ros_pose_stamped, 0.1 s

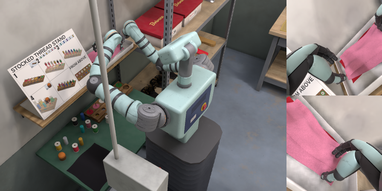R 622 -201 446, 9 3 -100, 100 4 9, 53, tips 12 6 104, 18 73 106, 3 72 105. L 580 -22 528, 21 0 -98, -98 -2 -21, 40, tips 13 -13 105, 18 -65 105, 3 -66 106. Base. Camera -491 890 1544, 45 -54 -71, -78 -62 -2
right_pose: {position: {x: 0.6218, y: -0.2010, z: 0.4463}, orientation: {x: 0.693, y: 0.719, z: 0.043, w: 0.020}}
right_gripper: {position: 0.0534}
right_thumb: {thumb_x: 0.0124, thumb_y: 0.0064, thumb_z: 0.1043}
right_index: {index_x: 0.0175, index_y: 0.0726, index_z: 0.1056}
right_middle: {middle_x: 0.0032, middle_y: 0.0723, middle_z: 0.1054}
left_pose: {position: {x: 0.5797, y: -0.0220, z: 0.5277}, orientation: {x: -0.710, y: 0.697, z: -0.075, w: 0.072}}
left_gripper: {position: 0.0398}
left_thumb: {thumb_x: 0.0129, thumb_y: -0.0130, thumb_z: 0.1045}
left_index: {index_x: 0.0182, index_y: -0.0650, index_z: 0.1050}
left_middle: {middle_x: 0.0033, middle_y: -0.0658, middle_z: 0.1056}
base: {forward: 0.0000, left: 0.0000, turn_left: 0.000}

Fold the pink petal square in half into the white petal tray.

right_pose: {position: {x: 0.6220, y: -0.2015, z: 0.4415}, orientation: {x: 0.693, y: 0.719, z: 0.044, w: 0.020}}
right_gripper: {position: 0.0533}
right_index: {index_x: 0.0175, index_y: 0.0722, index_z: 0.1055}
right_middle: {middle_x: 0.0033, middle_y: 0.0723, middle_z: 0.1053}
left_pose: {position: {x: 0.5796, y: -0.0220, z: 0.5278}, orientation: {x: -0.710, y: 0.697, z: -0.075, w: 0.072}}
left_thumb: {thumb_x: 0.0130, thumb_y: -0.0128, thumb_z: 0.1045}
left_index: {index_x: 0.0181, index_y: -0.0651, index_z: 0.1050}
left_middle: {middle_x: 0.0033, middle_y: -0.0659, middle_z: 0.1056}
base: {forward: 0.0001, left: 0.0000, turn_left: 0.000}
